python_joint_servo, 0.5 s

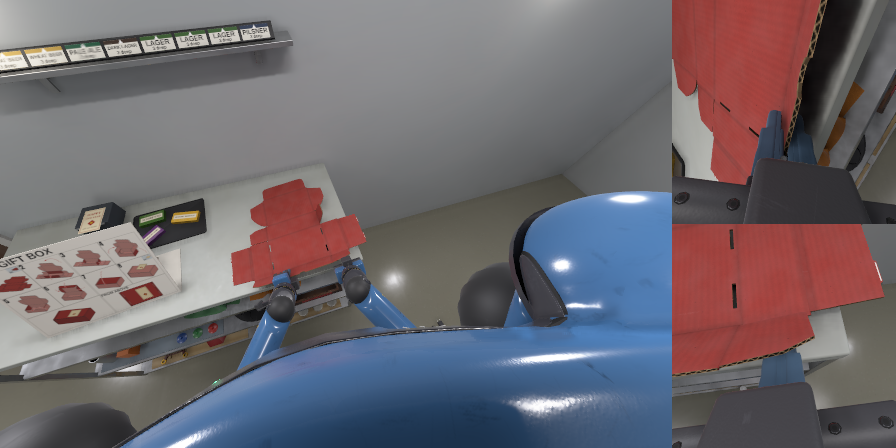R joints -26 -27 116 -29 -52 32, 408 -151 62, 71 -8 -70, 2 -99 13, 0. L joints -35 -20 109 -26 -50 -42, 422 68 41, 71 -8 -70, -71 -9 -70, 7. Torso joints 814. Base. Head -17 58. Camera 97 -21 846, 51 -16 -85, -29 -96 0
right.servo_j([-0.456, -0.466, 2.029, -0.506, -0.915, 0.557])
right.gripper.move(0.000)
left.servo_j([-0.610, -0.356, 1.895, -0.459, -0.864, -0.727])
left.gripper.move(0.007)
torso.move(0.814)
base.move(0.000, 0.000, 0.000)
head.move(-0.298, 1.009)

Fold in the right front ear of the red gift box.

right.servo_j([-0.489, -0.322, 2.058, -0.470, -1.084, 0.494])
right.gripper.move(0.001)
left.servo_j([-0.606, -0.357, 1.895, -0.451, -0.854, -0.729])
left.gripper.move(0.000)
